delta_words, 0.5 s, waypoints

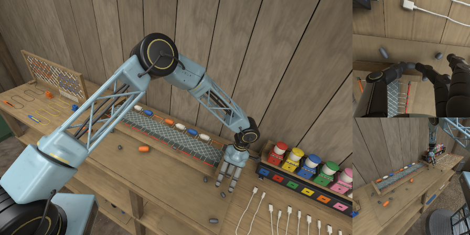R 322 786 547, 0 100 0, -44 0 -90, 19, tips 0 -23 175, 30 97 175, 0 19 178, -30 100 175. Base. Camera 878, 5 65 76, 100 -7 0

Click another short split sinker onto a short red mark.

R left 73 up 4 near 61 cw 20 close 15t500508498i500497501m500487496r500496501
